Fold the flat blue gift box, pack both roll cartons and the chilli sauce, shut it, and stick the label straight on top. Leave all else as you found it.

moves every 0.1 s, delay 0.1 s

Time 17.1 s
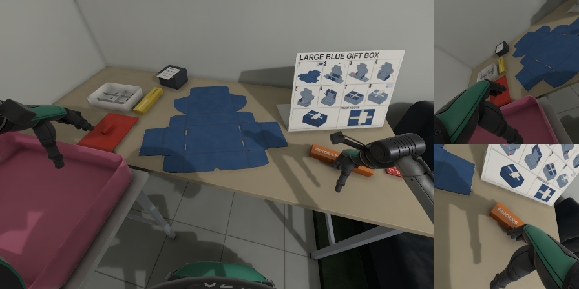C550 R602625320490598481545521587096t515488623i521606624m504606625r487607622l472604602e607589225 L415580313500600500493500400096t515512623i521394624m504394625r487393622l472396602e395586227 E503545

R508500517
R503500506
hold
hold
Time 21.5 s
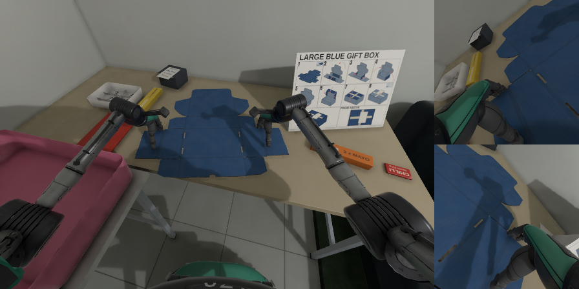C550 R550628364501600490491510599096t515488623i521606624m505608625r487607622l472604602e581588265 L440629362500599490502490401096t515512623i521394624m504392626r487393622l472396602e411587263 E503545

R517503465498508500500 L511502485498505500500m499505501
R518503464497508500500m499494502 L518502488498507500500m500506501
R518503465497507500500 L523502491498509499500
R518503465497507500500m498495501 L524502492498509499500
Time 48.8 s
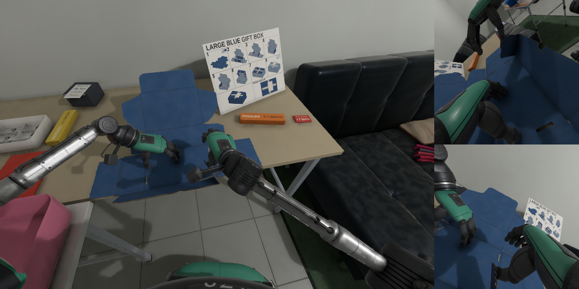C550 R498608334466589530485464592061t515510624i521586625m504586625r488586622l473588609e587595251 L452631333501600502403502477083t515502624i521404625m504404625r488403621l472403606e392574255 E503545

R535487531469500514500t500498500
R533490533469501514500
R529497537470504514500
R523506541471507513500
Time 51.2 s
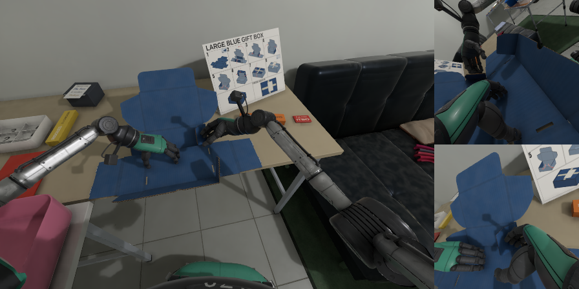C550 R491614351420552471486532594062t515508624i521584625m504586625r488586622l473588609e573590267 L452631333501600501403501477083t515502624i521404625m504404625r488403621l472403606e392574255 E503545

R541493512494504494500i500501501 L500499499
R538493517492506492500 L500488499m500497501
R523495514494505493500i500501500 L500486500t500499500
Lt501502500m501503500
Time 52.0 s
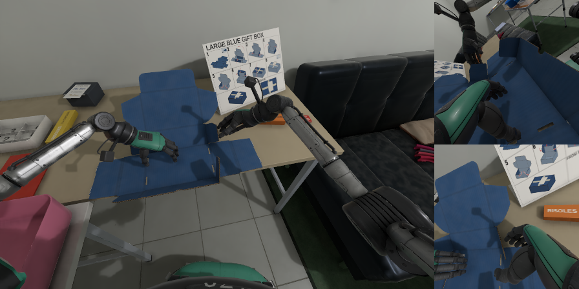C550 R506611356423557471496541591062t515508624i522585625m504586625r488586622l473588609e578585270 L452627333501600501403501477083t514502625i521404625m504404625r488403621l472403606e391573255 E503545

hold
R501500499
hold
hold
hold
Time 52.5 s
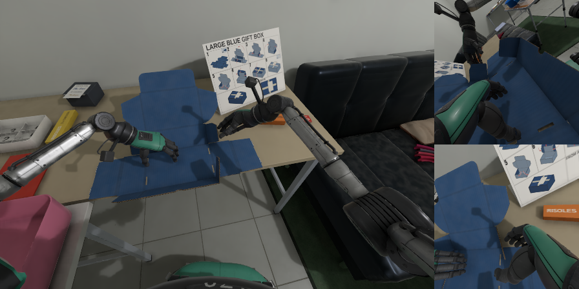C550 R506611356423557471496541591062t515508624i522585625m504586625r488586622l473588609e579585269 L452627333501600501403501477083t514502625i521404625m504404625r488403621l472403606e391573255 E503545

R504495499507489498500t500506500i499495500m500495500r500495500l500494500 L501487499t501496500i500506500m500505500r500505500l500504502
R508491497514477496500t500511500i499489500m500490500r500489500l500489500 L501474497t501491500i500512500m500511500r500511500l500509503
R511488497518472494500t500505500i500498500m500499500r500494500l500495500 L501466496t500490500i500513500m500512500r500512500l500511503
R511488497518472494500t501517498i500492499m500496499r500495500l500497500 L500467496501499501500t500490500i500513500m500512500r500512500l500510502
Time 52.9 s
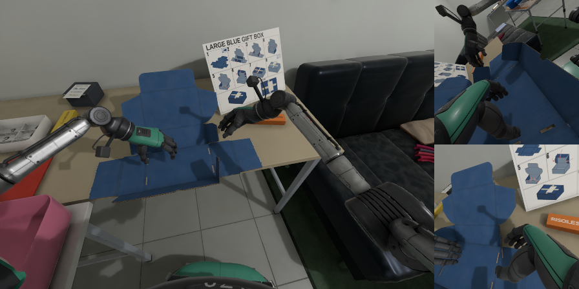C550 R509608355435566463475527593047t515516624i521578625m504579625r488578622l473579609e580582272 L452618331501600501403501477066t515495625i521415625m504413625r488413621l473411609e389570254 E503545

R507489498518472495500t500502500i500497500m500497500r500497500l500498500 L496468499t500490500i500511500m500512500r500512500l500511500e491485500
R501491499518471495500t500502500 L491471502501499501500t500490500i500505500m500506500r500505500l500504500
R494493501518471495500m500496501 L484478507t500491500i500504500m500505500r500505500l500503500
R489493503519472494500t500508499i500496499m500499500r500499500l500499500 L478485512501499500500t500498500i500503500m500501500r500503500l500503500
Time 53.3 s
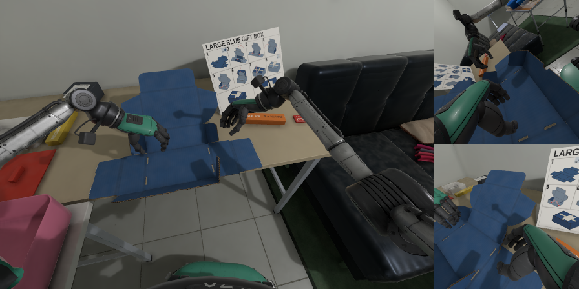C550 R511605354457581461440507580041t515520624i521575625m504576625r488575622l473577609e577577277 L448606332500600503403500475045t515483625i521424625m504423625r488422622l472419609e386564254 E503545

R487494504519472494500t501520496i500490498m500497499 L473491515501499500500t501488498i500510499m500506499
R486494504518472495500t500502500i500498500m500499500 L472494516501499501500t500500499i501500500m501500500
R486494503518472495500t500492501i500503501 L472495516502499501500t501488497i500505499m500504499
R487495503519472494500 L473495516502499501500t499504501i500496501m500499501
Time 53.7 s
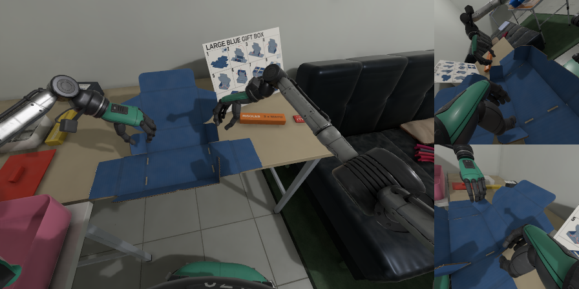C550 R506603356478593471414495551031t515527623i521571625m504574625r488575622l473577609e570570283 L437603339499600505403500474035t516477623i521428625m504426625r488425622l473423609e386563255 E503545

R487495503519472494500 L475499514
R487495502518472495500 L479505513501499501500
R487495502518472495500 L487511510
R488498502518473495500 L494515506t500501500
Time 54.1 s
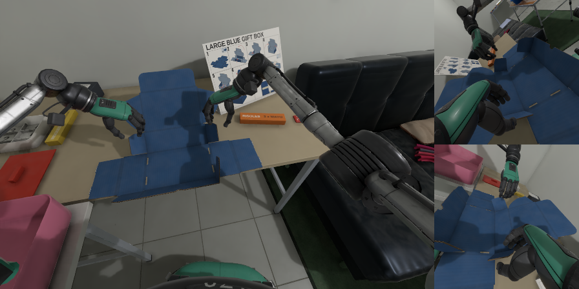C550 R501602358494599491401495511039t515520624i521573625m504574625r488575622l473577609e563564287 L429605344498600506404500473039t515480625i521426626m504426626r488425622l473423609e387563257 E503545

R490508503515478495500 L499517503
R493519505510484497500 L500517502
R496528506505491498500 L500517503
R498530506e487495500 L499516503
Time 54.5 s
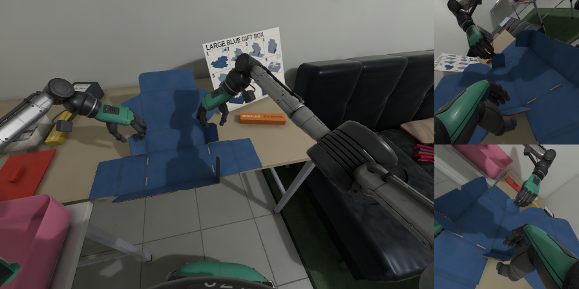C550 R498608361499600506401500487039t515520624i521573625m504574625r488575622l473577609e555561289 L428612346498600506404500473039t515481625i521426626m504426626r488425622l473423609e388566258 E503545

R499521503501500500500 L499510502
hold
hold
hold
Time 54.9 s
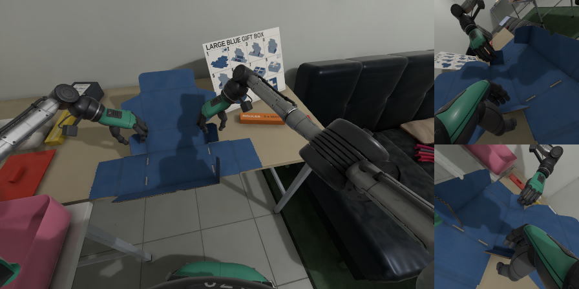C550 R498614361500600507401501487040t515519624i521573625m504574625r488575622l473577609e554561289 L428615346498600506404500473040t515481625i521426626m504426626r488425622l473423609e389567258 E503545

L500500500
hold
R500499500
hold
hold
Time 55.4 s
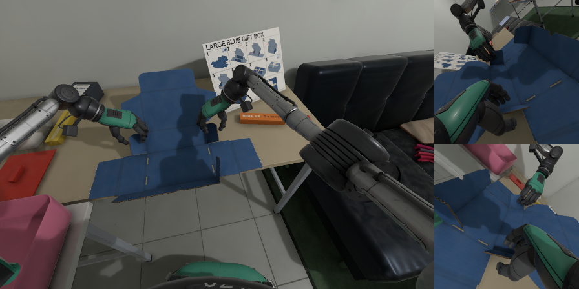C550 R498614361499600507401500487040t515519624i521573625m504574625r488575622l473577609e554561289 L428615346498600506404500473040t515481625i521426626m504426626r488425622l473423609e389567258 E503545

R500499500
hold
Rt500503500i500497500m500497500r500497500l500497500 Lt500496500i500504500m500503500r500503500l500502500
R500500500t500505500i500495500m500495500r500495500l500495500 Lt500494500i500507500m500506500r500505500l500504500
R500500501i500495500r500495500l500495500 Lr500505500l500504500
R499499501t500504500i500495500m500495500r500495500l500495500 L501499500t500495500i500507500m500506500r500505500l500505500
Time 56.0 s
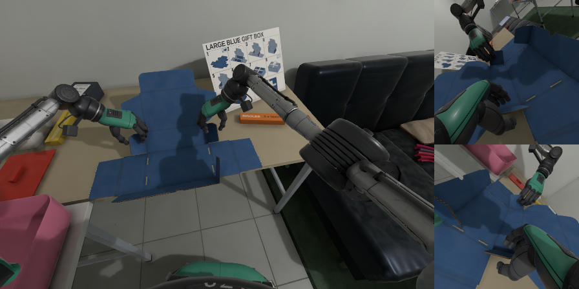C550 R498614362500600507401500487033t515523624i521570625m504571625r488571622l473573609e554561289 L428615346498600506404500473031t515477625i521431626m504430626r488429622l472426609e389567258 E503545

R497499500t500503500i500495500m500495500r500495500l500495500e501495502 L502499500t500495500i500507500m500506500r500505500l500505500
R497499499t500503500i500495500m500495500r500495500l500495500e502496501 L503499500t500495500i500507500m500506500r500505500l500505500
R498499499t500503500i500495500m500495500r500495500l500495500 L503499499500500499500t500495500i500507500m500506500r500505500l500505500
R498499498t500503500i500495500m500495500r500495500l500495500 L503499499t500495500i500507500m500506500r500505500l500505500
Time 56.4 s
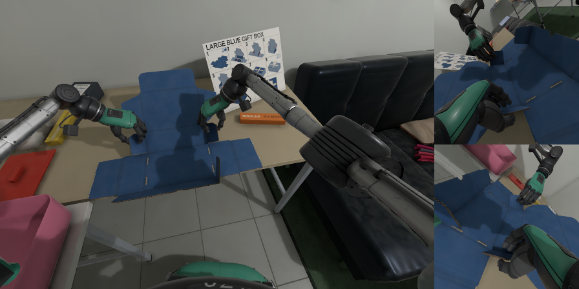C550 R497613362500600507401500487024t515526624i521564625m504565625r488566622l472567609e554559289 L429615346498600506404500473018t515471625i521439626m504437626r488435622l472432609e389567258 E503545

R498499498t500504500i500495500m500495500r500495500l500495500 L503499500t500495500i500507500m500506500r500505500l500505500
R498499499t500504500i500494500m500495500r500495500l500495500 L503499500t500495500i500507500m500506500r500505500l500505500
R498499499t500504500i500494500m500495500r500495500l500495500 L503499500t500494499i500506499m500506499r500505500l500505500
R497499499t500504500i500494500m500495500r500495500l500495500 L503499500t500494499i500504499m500506499r500505500l500506500
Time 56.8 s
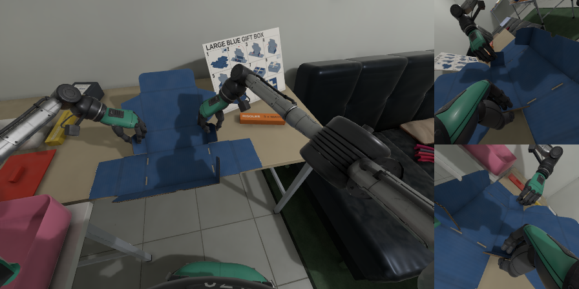C550 R496613361500600507401500487014t515530624i521558626m504559625r488559622l472561609e554560289 L430614346499600506404501473006t515466625i521447626m504444626r488441622l472438609e389567258 E503545

R498499499t500504500i500494500m500495500r500494500l500495500 L503498500t501493498i500505498m500502499r500507500l500507500
R498499499t500502500i500495500m500495500r500494500l500495500 Lt502480492i499511495m500505497r500503499l500511500
Rm499497500r500499499l500495500 Lt504467484i498518492m501508495r500505498
Rt501514495i500492496m500498498r501496498l500494500 Lt505464481i498519491m501510495r501507497
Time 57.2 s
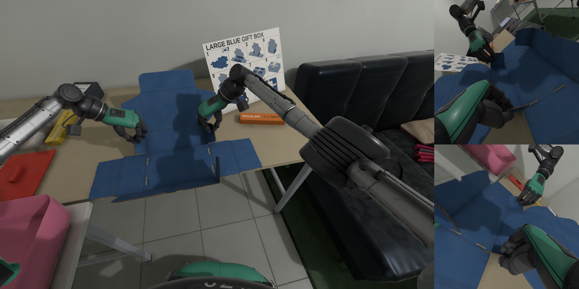C550 R495613361499600507401500486006t515532625i521552626m504553626r487555623l472555609e554560289 L431614346499600506404501473000t515463624i521451625m504446625r487444622l471447610e390567259 E503545

Rt503528488i499486493m500495496r501494497 Lt505466482i498520490r501506497
Rt505537482i498483490m501492494r501493497 Li497521489r501506497
Rt504533484i498485492m501490495r501492497
Ri497484492
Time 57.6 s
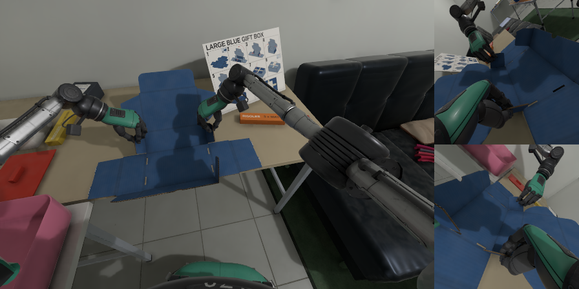C550 R495613361499600507401500486000t515537623i522548624m504553624r487556622l472550609e554560289 L431614346499600506404501473000t515462624i521451625m505447625r488444622l472451609e390567259 E503545

Rm500490495
R501500500500501500500i498483491 L504500500
R500500498501503500500 L514500500501500501500
R504500497501506500500 L524500500502500501500
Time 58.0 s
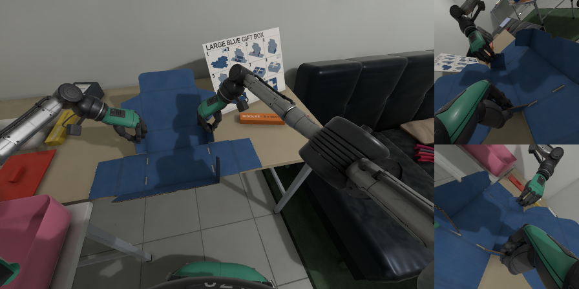C550 R494613361499600507401500486000t515537623i521548624m504553624r488556622l472550609e555561289 L432614347499600507404501473000t515462624i522451625m505447625r488444621l472451609e390568259 E503545

R515502495502509500500 L533501499502500501500
R524504495503513500500 L539502498503499501500i497522489r500503499
R528505494505516499500 L541502495505498502500
R528507492506518499500 L540503492506497502500t504468483i497524487r500501500e501504498
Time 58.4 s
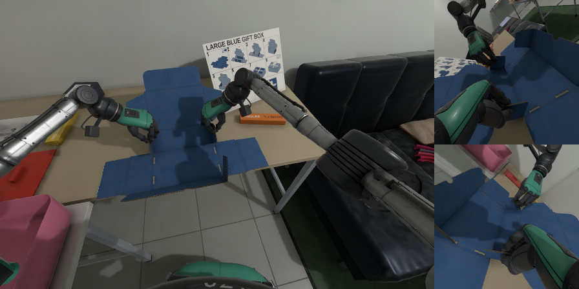C550 R501613359500599511400500500000t515537623i521548624m504552624r488556622l472550609e570568285 L446614347497599511404500472000t516460623i521449626m505448624r488447620l472451609e392571260 E503545

R526508490506520499500 L539504490507495502500
R526509488507521499500 L538505488507494502500
R527510489507521498500 L539506487507494503500
R528511490507519497500t506530485i498483491r501491496l500499500 L539507487507495503500
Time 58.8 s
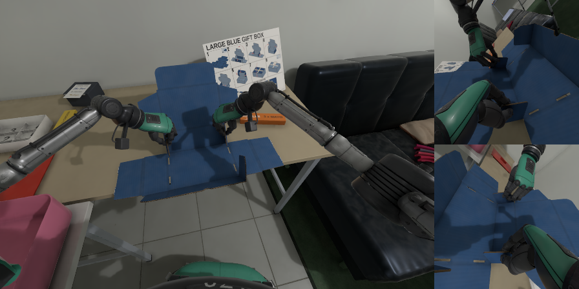C550 R511614355506597522404500527000t514538623i521548624m504553624r488557622l472550609e586574276 L461615343493598520406500466000t516460623i521449626m505448624r488447621l472451609e394573260 E503545

R531511491507515496500 L539507487508496503500
R533511490507511496500 L538508487508497503500
R535510489507506496500 L536509487508498503500
R531512487508503496500 L530511486509499504500
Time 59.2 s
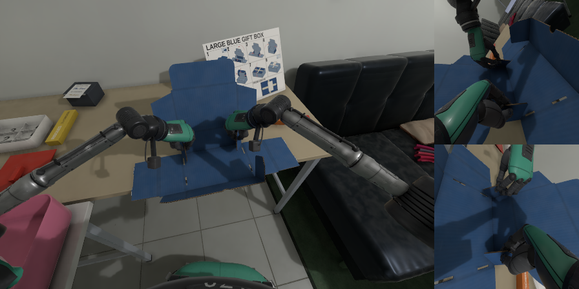C550 R522616351515594531410500543000t514538623i522548624m504552624r488556621l472549609e598576266 L477617338487594531408500461000t516460623i521449626m505448624r488447621l472451609e399579260 E503545

R521515486510501494500t506530486i497482490m501491496r501494497 L518515484511500505500
R510517486510501494500 L507515485511500505500t503469484i497526487m500506497r501502499
R504517491506501496500 L501511491506500504500
R502517497t506531485i497481490m500492497r500497499l501502501 L500507497502500502500
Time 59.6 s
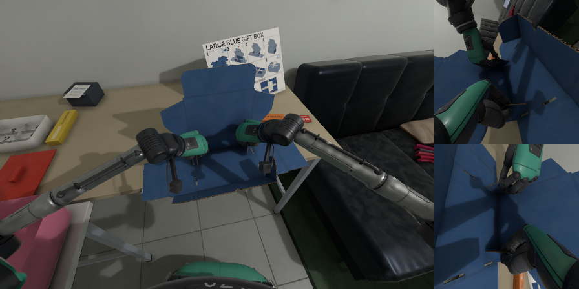C550 R529619346521586546410499544000t515537623i521548624m504551624r488554620l472547608e603578259 L483620333481587546408501461000t516460623i521449626m504448624r488448620l472451609e400583256 E503545

Lr500501500l501501499
R503513500t505533483i498483491m500493497r500499500
hold
hold
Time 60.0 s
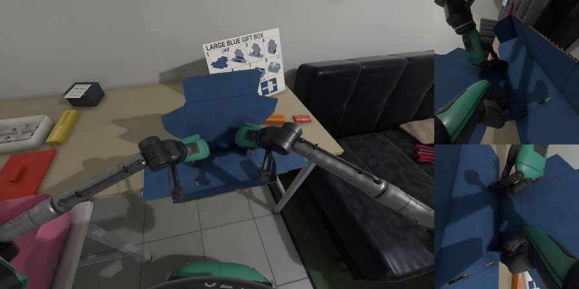C550 R529619346522585548410499544000t514538623i520549625m503551624r488553620l471546608e603579258 L484621333481586547408501461000t515461623i521449626m504449624r488448620l473452609e400584256 E503545

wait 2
R503512502 L499503503 B499498501
R503512503 L499503504i497526486m500505498 B498496503
R503512503496502501500 L498503505 B498495504
R503512503 L498503505498501500500 B498494505
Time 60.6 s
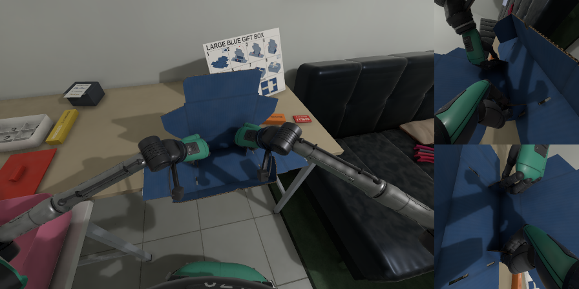C550 R529620346522585548410499544000t514538623i520549625m503551624r488553620l470546608e603579259 L483621333481586547408501461000t515461623i521450626m504449624r488448620l472452609e401583256 E503545

R502512504495502500500 L497503506498502500500 B497493506
R503512504495503500500 L497503507 B497492507
R502512504 L497503507499501500500 B496491507
R502512505496503501500 L497503508499502500500 B496490508
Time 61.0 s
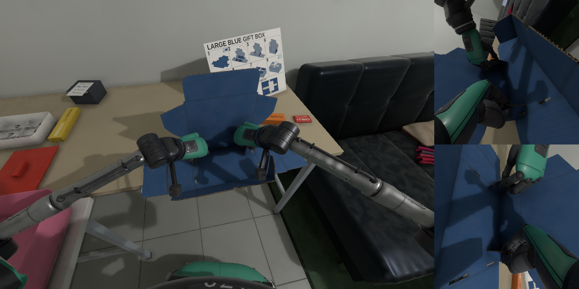C550 R528620347524585548411499546000t514538623i520549625m503551624r488554620l470546608e602580260 L482621335482586547407501463000t515461623i521449626m504449624r488448620l472452609e400582257 E503545

R502512505 L497503509 B495489509
R502512505495503501500 L497503509499502500500 B495488510
R501512506495503501500 L496503510499502500500m500504499 B495487511
R501512506496504501500 L496503510498502500500 B495486512
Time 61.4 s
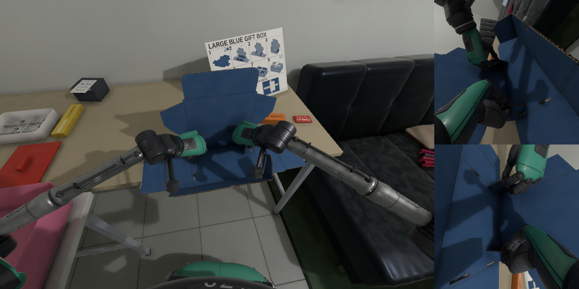C550 R527619349525585547413499548000t514538623i520549625m503551624r488554620l470546608e600580261 L481621338483586548406501465000t515461623i521449626m504449624r488448620l472452609e400581257 E503545

R501512506 L496503511498502500500 B494486512
R501512506495503501500 L496503511499503501500 B494485513
R501512507495504500500 L495503511499503501500i497527485 B494485513
R500512507 L495503512499503500500 B493484513
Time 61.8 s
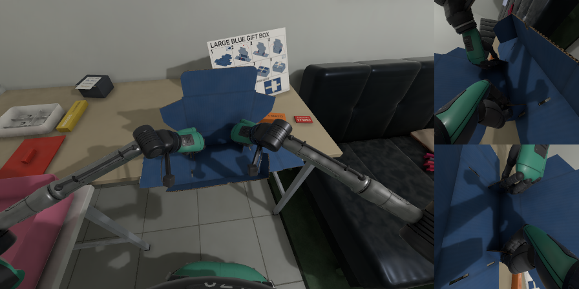C550 R526620351526585546414499552000t514538623i520550625m503551624r488554620l470546608e598581262 L480621341485586549405500469000t515461623i521449626m503448625r488448620l472452609e400580259 E503545

R501512507496504501500 L496503512 B493484513
R501512507496504501500 L496503512498502500500 B493483514
R501512507496504501500e494500505 L496503512498503500500 B494483514
R501512507496503501500 L496503512499503500500 B493483514
